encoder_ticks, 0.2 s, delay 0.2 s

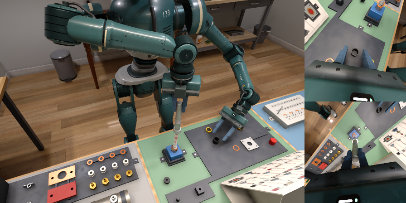R joints 115 16 -109 96 -69 75 -77, 441 -18 1099, 4 2 -100, 50 86 4, 19. L joints 17 49 -34 94 -90 57 -63, 447 208 859, 21 -68 -71, -96 -29 -1, 45. Torso joints 474. Base. Camera 829 -256 1539, -69 25 -68, 34 94 0
3352,2233,803,3138,1264,2899,1177,19,2241,2610,1667,3117,1020,2694,1327,45,474,0,0,2048

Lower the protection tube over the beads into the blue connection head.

3296,2215,741,3150,1205,2815,1200,0,2242,2610,1667,3118,1020,2695,1327,45,473,0,0,2048
